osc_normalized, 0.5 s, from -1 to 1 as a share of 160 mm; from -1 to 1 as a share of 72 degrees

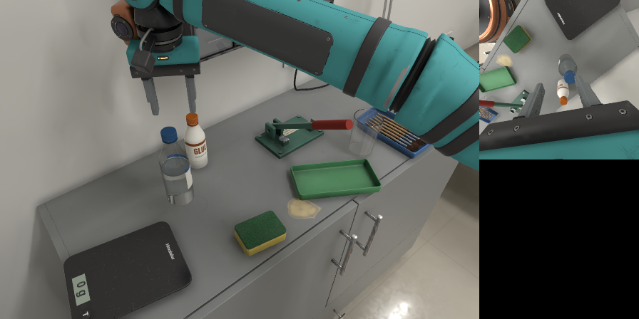R 768 291 280, -1 0 -100, 54 84 0, 56. Camera 259 520 654, 59 -43 -68, -61 -80 -2

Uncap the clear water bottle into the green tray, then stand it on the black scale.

[0.157, 0.018, -0.107, -0.001, -0.001, -0.076, -0.02]
